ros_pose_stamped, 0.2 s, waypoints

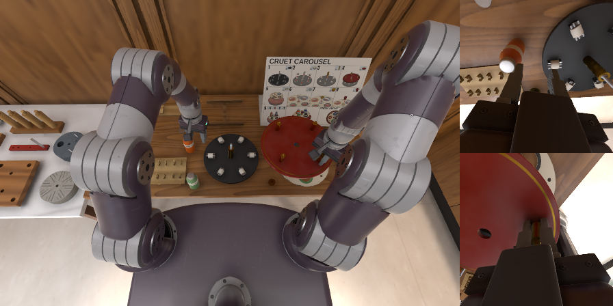R 341 -319 166, 0 -2 -100, -71 -71 2, 16. L 460 126 122, -2 -1 -100, -26 -96 1, 44. Base. Head 0 62. Camera 8 -2 843, 47 0 -88, 0 -100 0
right_pose: {position: {x: 0.3415, y: -0.3186, z: 0.1656}, orientation: {x: 0.924, y: -0.383, z: 0.004, w: 0.010}}
right_gripper: {position: 0.0156}
left_pose: {position: {x: 0.4598, y: 0.1261, z: 0.1222}, orientation: {x: 0.991, y: -0.134, z: -0.009, w: 0.004}}
left_gripper: {position: 0.0440}
base: {forward: 0.0000, left: 0.0000, turn_left: 0.000}
head: {pan: -0.001, tilt: 1.083}

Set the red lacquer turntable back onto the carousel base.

right_pose: {position: {x: 0.3455, y: -0.2674, z: 0.1837}, orientation: {x: 0.924, y: -0.381, z: 0.003, w: 0.000}}
right_gripper: {position: 0.0079}
left_pose: {position: {x: 0.4998, y: 0.1605, z: 0.1223}, orientation: {x: 0.996, y: -0.086, z: -0.006, w: -0.001}}
base: {forward: -0.0001, left: 0.0000, turn_left: 0.000}
